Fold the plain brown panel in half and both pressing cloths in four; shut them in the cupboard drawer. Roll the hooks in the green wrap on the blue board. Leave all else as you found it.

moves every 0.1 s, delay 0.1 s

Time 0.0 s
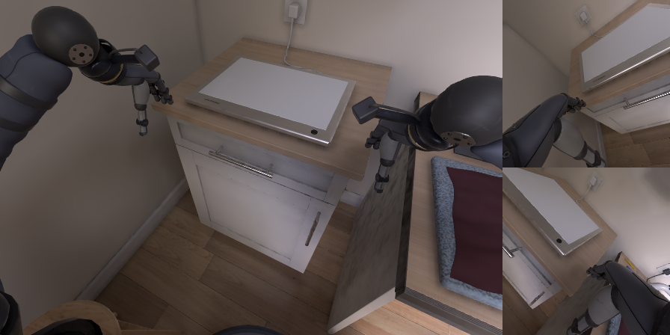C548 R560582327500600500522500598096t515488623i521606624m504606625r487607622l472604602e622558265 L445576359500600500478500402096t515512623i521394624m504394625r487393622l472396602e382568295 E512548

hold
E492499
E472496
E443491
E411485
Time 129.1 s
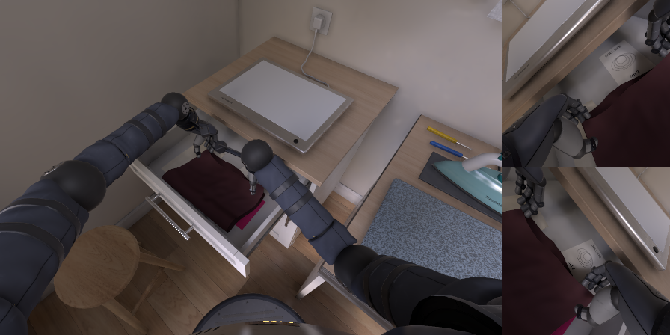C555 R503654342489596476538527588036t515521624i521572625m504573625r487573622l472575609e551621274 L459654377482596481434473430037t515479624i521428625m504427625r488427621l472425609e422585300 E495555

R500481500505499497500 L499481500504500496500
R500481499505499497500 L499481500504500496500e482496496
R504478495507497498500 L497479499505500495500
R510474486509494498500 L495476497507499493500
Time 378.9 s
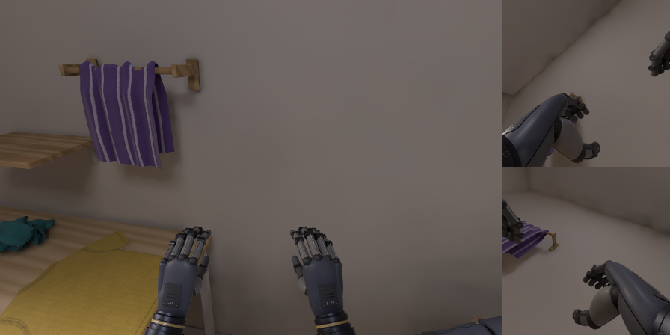C524 R524591348480509598498400508054t515512625i521581625m504581625r487582622l472584609e606577289 L473591348522509597498600492055t515488624i521418625m504418625r487418622l473416609e448642228 E500524

B504500477
L501502503 B505500471
B506500466
L501499498 B506500460
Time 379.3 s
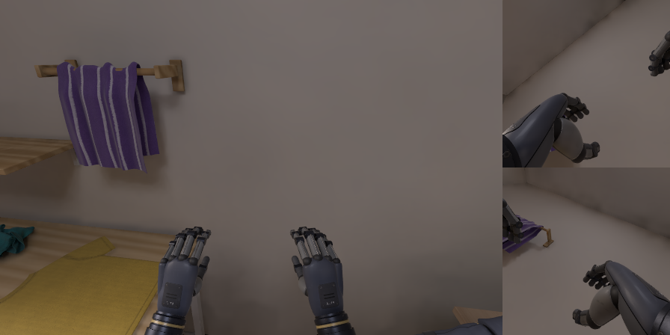C524 R524592347480509598498400509054t515512625i521581625m504581625r487582622l472584609e606577288 L473592348522509597498600491055t515488624i521418625m504418625r487418622l473416609e448641227 E500524

R501500499 B507500454
L501500501 B509500449
B510500444
B510500439
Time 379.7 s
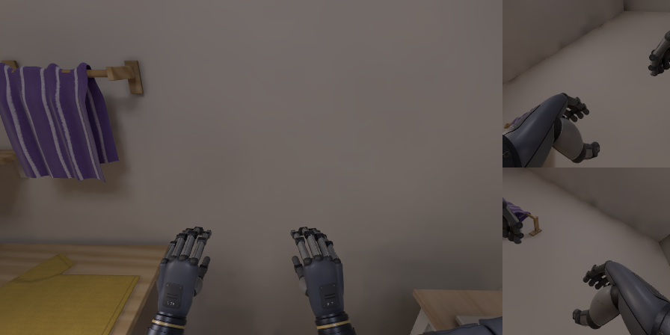C524 R524591347480509598498400509054t515512625i521581625m504581625r487582622l472584609e606577289 L473592348522509597498600491055t515488624i521418625m504418625r487418622l473416609e449642228 E500524

B511500434
B512499430
B512499427
B513499424
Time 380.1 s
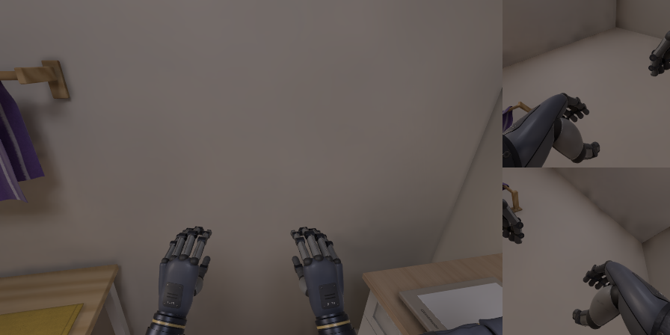C524 R524591347480509598498400509054t515512625i521581625m504581625r487582622l472584609e606577289 L474591348522509597498600491055t515488624i521418625m504418625r487418622l473416609e449642228 E500524

B514499421
R501499500 L501500500 B514499418
L501500500 B514499416
B514499414
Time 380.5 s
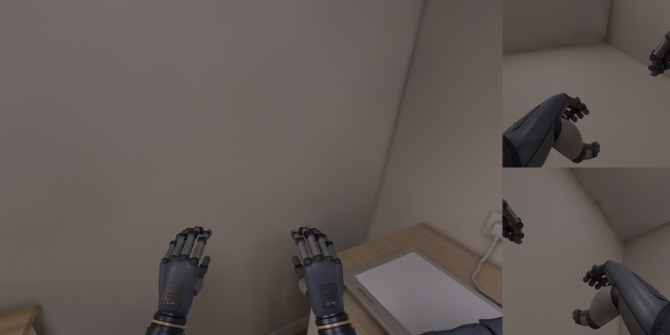C524 R524591347480509598498400509054t515512625i521581625m504581625r487582622l472584609e606577289 L474592348522509597498600491055t515488624i521418625m504418625r487418622l473416609e449641227 E500524

R500500499 B514499413
B515499413
B515499413
B515499413
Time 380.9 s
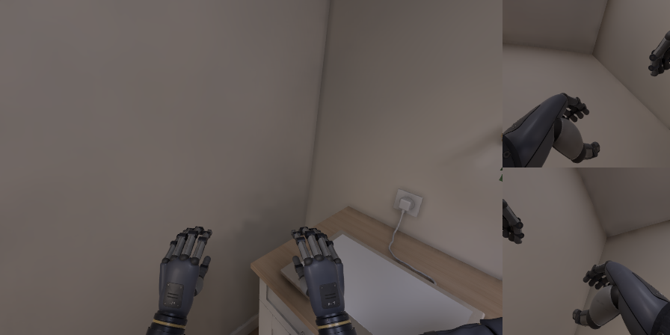C524 R524591347480509598498400509054t515512625i521581625m504581625r487582622l472584609e606577289 L474591348522509597498600491055t515488624i521418625m504418625r487418622l473416609e449642228 E500524

B514499414
B514499415
B514499417
B514499420
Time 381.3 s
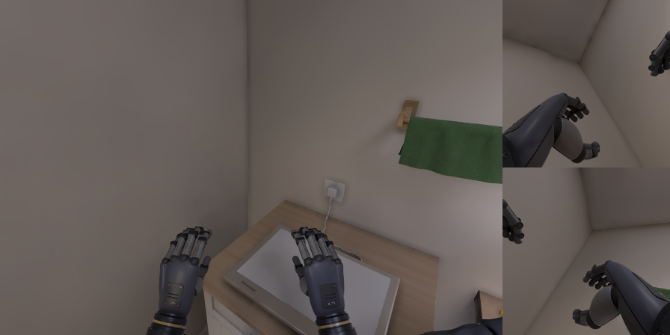C524 R524591347480509598498400509054t515512625i521581625m504581625r487582622l472584609e608577286 L474591348522509597498600491055t515488624i521418625m504418625r487418622l473416609e449641230 E500524

B513499423
B512499426
B512499429
B512499433
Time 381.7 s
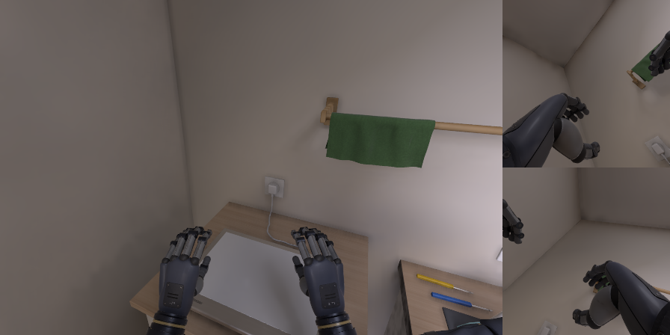C524 R524591347480509598498400509054t515512625i521581625m504581625r487582622l472584609e608577286 L474592348522509597498600491055t515488624i521418625m504418625r487418622l473416609e449641229 E500524

B511499438
R499500500 B509499444
L499500499 B508499449
R499499499 B508499454
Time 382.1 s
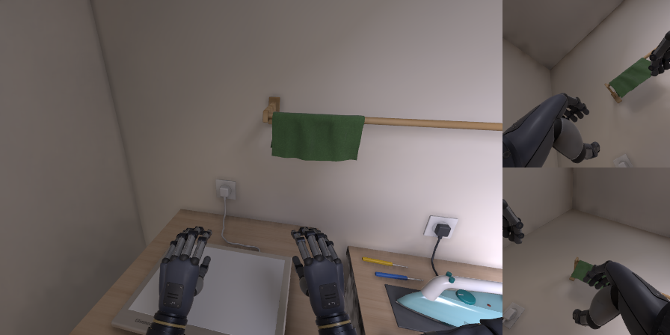C524 R524591347480509598498400509054t515512625i521581625m504581625r487582622l472584609e606577288 L474592348522509597498600491055t515488624i521418625m504418625r487418622l473416609e449641227 E500524

B507499459
B506499465
L499500500 B505499471
B504499477
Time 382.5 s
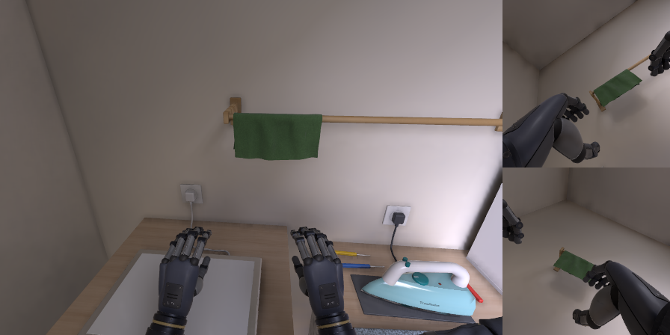C524 R524591347480509598498400509054t515512625i521581625m504581625r487582622l472584609e606577289 L473592348522509597498600491055t515488624i521418625m504418625r487418622l473416609e449641227 E500524

B503499483
R498500500 L499500500 B502499489
L499500500
hold
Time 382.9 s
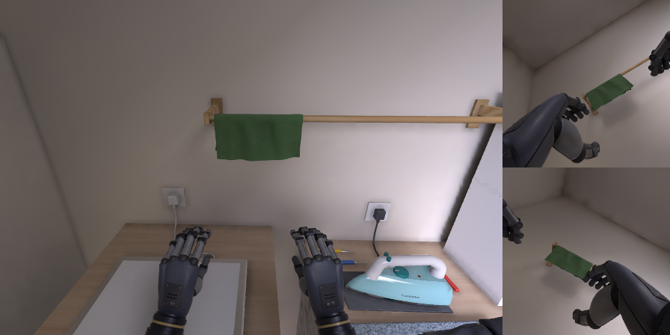C524 R524591347480509598498400509054t515512625i521581625m504581625r487582622l472584609e606577289 L473592348522509597498600491055t515488624i521418625m504418625r487418622l473416609e448641227 E500524

hold
hold
hold
B500500500
L499501501
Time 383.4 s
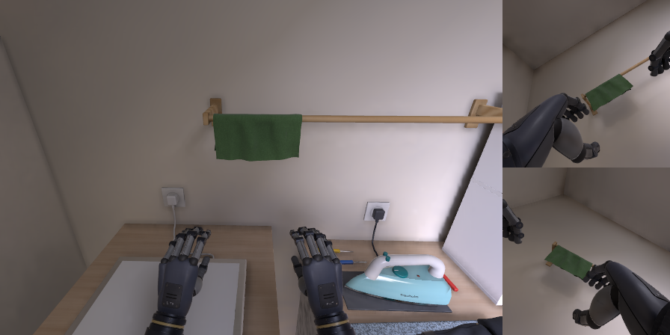C524 R523591347480509598498400509054t515512625i521581625m504581625r487582622l472584609e605577289 L473592348522509597498600491055t515488624i521418625m504418625r487418622l473416609e448642227 E500524

L499502504499500500500
L498504508498500499500
L496507512496500499500
L494509516495499499500e500500511
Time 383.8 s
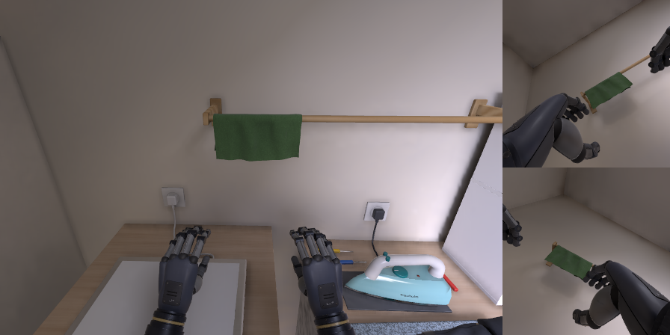C524 R523591347480509598498400509054t515512625i521581625m504581625r487582622l472584609e605577289 L472593350522511597499599489055t515488624i521418625m504418625r487418622l473416609e448642229 E500524

L492511520494498498500e502499513
L490512523493497497500e501499516
L486512527493497496500e498498519
L482512529493496495500
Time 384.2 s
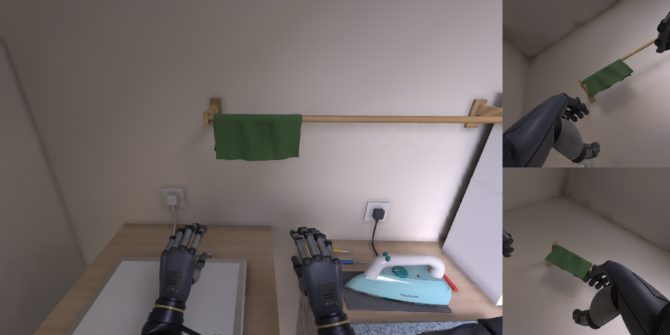C524 R523591347480509598498400509054t515512625i521581625m504581625r487582622l472584609e605577289 L469598359519519596502598480055t515488624i521418625m504418625r487418622l473416609e448641234 E500524

L478511531493494494500
L475510532494492493500e498496525
L474507532495492493500e496495526
L469505535496489491500e495493530
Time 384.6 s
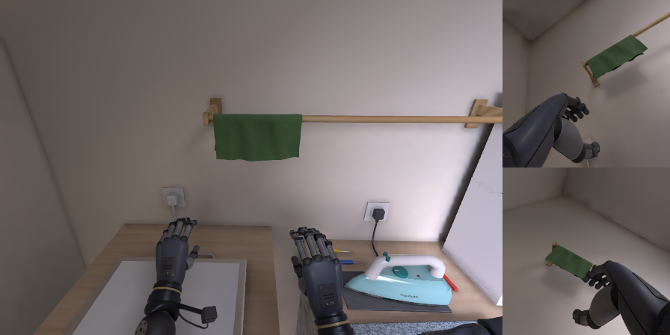C524 R523591347480509598498400509054t515512625i521581625m504581625r487582622l472584609e605577289 L460603372514527595512595472055t515488624i521418625m504418625r487418622l473416609e447640244 E500524

L471502534498488491500e496492530
L478500529500488494500e497491527
L486495525503489496500e498490525
L493489520507489498500e500490524
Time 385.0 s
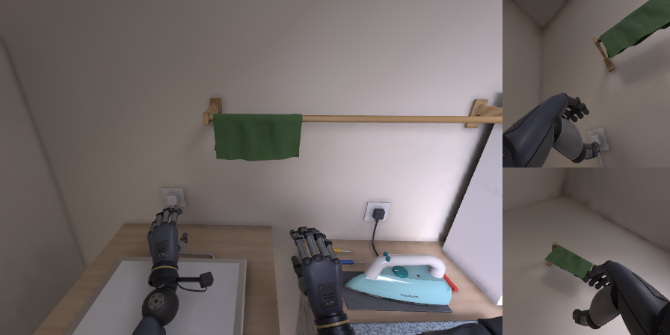C524 R524591347480509598498400509054t515512625i521581625m504581625r487582622l472584609e606577289 L448604386500528596527592473055t515488624i521418625m504418625r487418622l473416609e446637256 E500524

L499484515510491500500e501490522
L506479511513493502500e501490521
L511474508516496504500e500489520
L516471505518499505500e500489520
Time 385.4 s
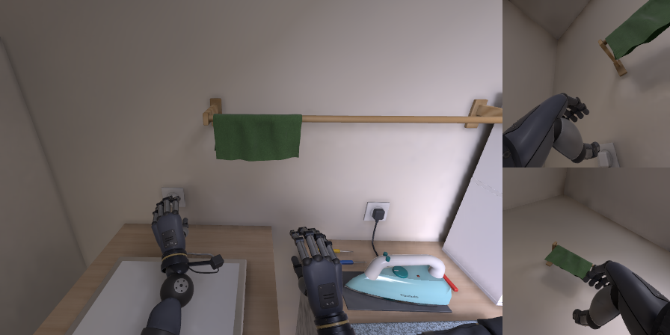C524 R524591347480509598498400509054t515512625i521581625m504581625r487582622l472584609e606577289 L448595392488511599529595493055t515488624i521418625m504418625r487418622l473416609e445632266 E500524

L521470501519502506500e500489519
L525472498519505507500e499490517
L528474496518507508500e499490516
L529478494517509508500e499490514
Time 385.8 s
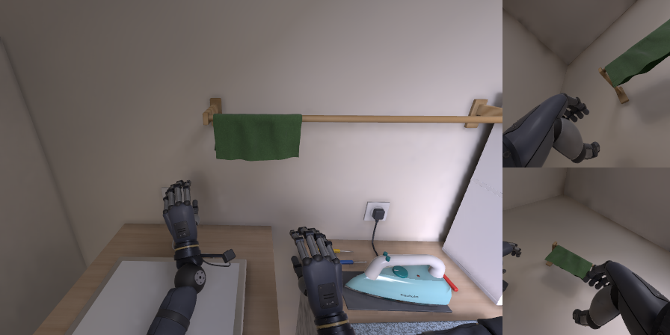C524 R523591347480509598498400509054t515512625i521581625m504581625r487582622l472584609e605577289 L458582392492483598520596518055t515488624i521418625m504418625r487418622l473416609e445628274 E500524

L529481493515510508500e499490512
L527486492513510508500e499491511
L524489493510510508500e499493509
L521493493508509507500e499494507
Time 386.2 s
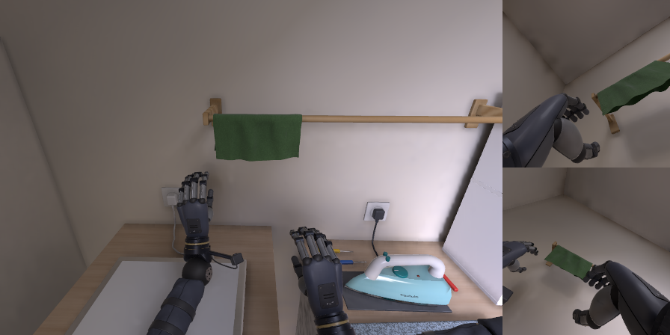C524 R524591347480509598498400509054t515512625i521581625m504581625r487582622l472584609e605577289 L472574389511461592512592537055t515488624i521418625m504418625r487418622l473416609e445623280 E500524

L517494494506507505500e499495506
L511497496504505504500e499497504
L505499498
hold
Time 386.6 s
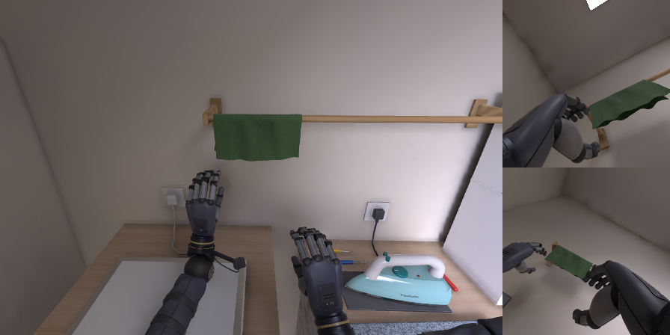C524 R523591347480509598498400509054t515512625i521581625m504581625r487582622l472584609e605577289 L477572387521456588510590542055t515488624i521418625m504418625r487418622l473416609e445622281 E500524

L500500500
L500499500
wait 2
R502495513505500501500
R503490526510500502500 L500499501501500500500
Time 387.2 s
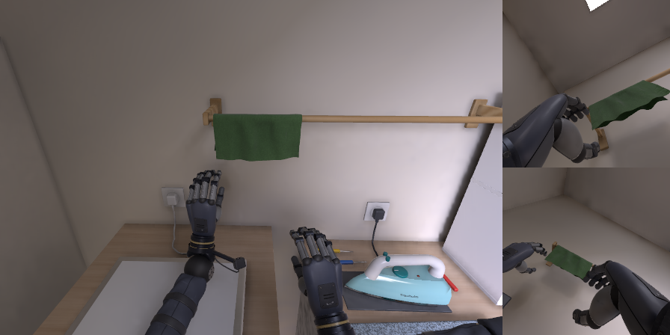C524 R524591348480508598498400508054t515512625i521581625m504581625r487582622l472584609e605577289 L477572387521456588510590542055t515488624i521418625m504418625r487418622l473416609e445622282 E500524

R504488532511500502500e489498509
R504488532511501503500e487498510 L500500502
R504487532512501503500e486500510 L500499501501500499500
R504488532512501502500e484502510
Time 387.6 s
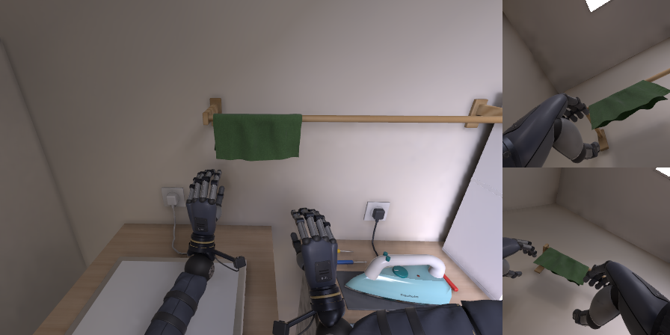C524 R525585361481491598502400491054t515512625i521581625m504581625r487582622l472584609e601577292 L477572387521456587510590543055t515488624i521418625m504418625r487418622l473416609e445621282 E500524

R504488532511500502500e482502511 L501499501
R504487531511500503500e482502510 L501498502501500500500
R502485528511500503500e479503511 L501496504
R500484526511500502500e477502511 L501494506502500500500e498491510
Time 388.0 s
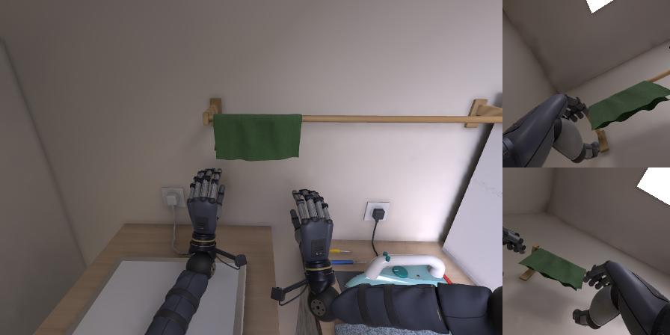C524 R527579375482473595505404474054t515512625i521581625m504581625r487582622l472584609e594578297 L478571388520454586511589545055t515488624i521418625m504418625r487418622l473416609e446620283 E500524

R500482525511501502500 L501493507502500500500e497488512
R500482525511501502500 L500493507502500499500e498488512
R499482525511500502500 L501492507502500499500e500488512
R500482524511500502500 L501492508502500500500e500487512
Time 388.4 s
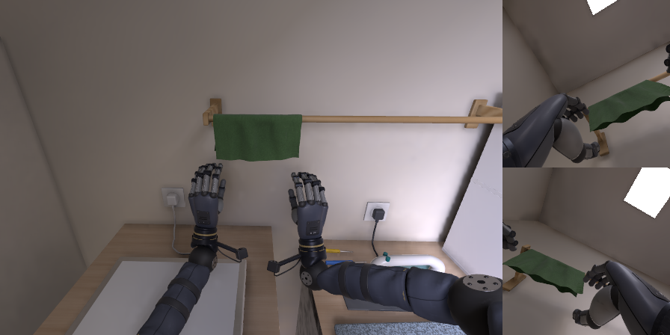C524 R527571386483457589508409458054t515512625i521581625m504581625r487582622l472584609e583578302 L478568391520451585512587547055t515488624i521418625m504418625r487418622l473416609e445616288 E500524

R500482519507500502500 L501490509502500500500e499486512
R499482514 L501488509e500487511
R500481512 L501486509
R500481510 L502486508
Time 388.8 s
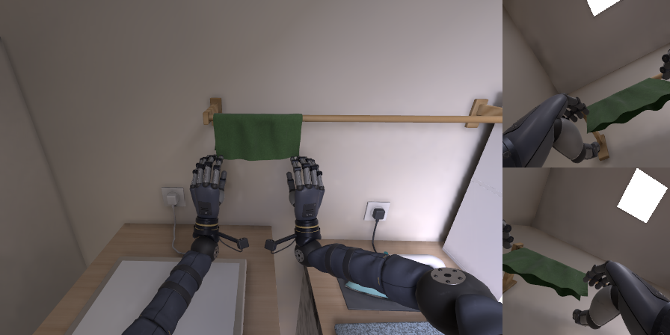C524 R527563393483450585510414451054t515512625i521581625m504581625r487582622l472584609e573578305 L479563395520449584512586549055t515488624i521418625m504418625r487418622l473416609e446610293 E500524

R499489506 L501491505
hold
hold
L500500500
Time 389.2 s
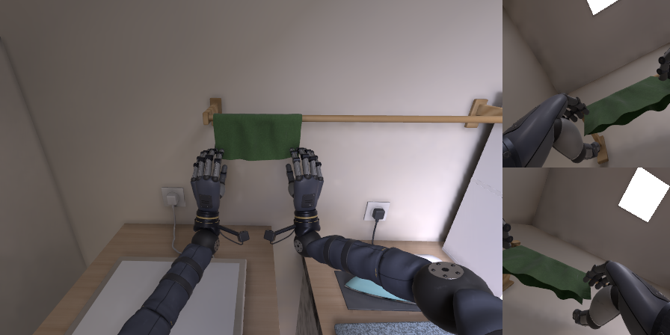C524 R527559396483450585510413451054t515512625i521581625m504581625r487582622l472584609e572576306 L479560397520449584512586549055t515488624i521418625m504418625r487418622l473416609e446606295 E500524

hold
hold
R500498500504501501500t500503500i500497500m500497500r500497500l500497500 L501498500503500499500t500497500i500503500m500504500r500503500l499503500
R500496500508500501500t500507499m500499500r500494500l500494500 L501496501507500498500t500493500m500501500r500505500l499505500
R499495501509500502500t500503500i500497500m500497500r500497500l500496500 L502496502509500498500t500496500i500503500m500503500r500503500l500502500
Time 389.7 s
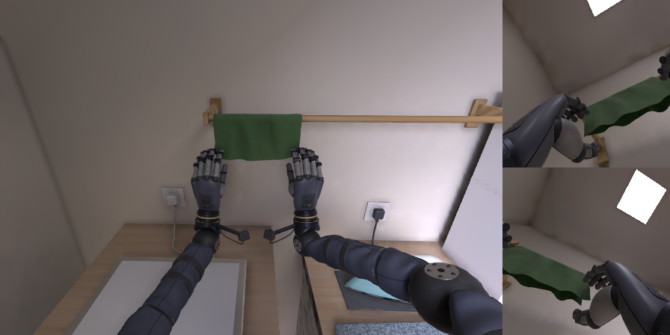C524 R527558396485447583510415448051t515514625i521580625m504580625r487580622l472583609e571577306 L479559397519447582513584552052t515487624i521420625m504420625r487420622l473418609e447605296 E500524

R500494500508500502500t500504500i500497500r500497500l500497500 L501495501509500498500t500496500i500502500r500503500l500503500
R500493499505500501500t501514498i499492499m500495499 L500493499t501487498i500508499m500505499e505478512
R500491499t500502500i500498500m500499500 L500490499502500500500t500499500i500501500m500501500e496493503
R500490499t501511498i500493499m500496500 L499491500t500490499i500506500m500504500e494501500
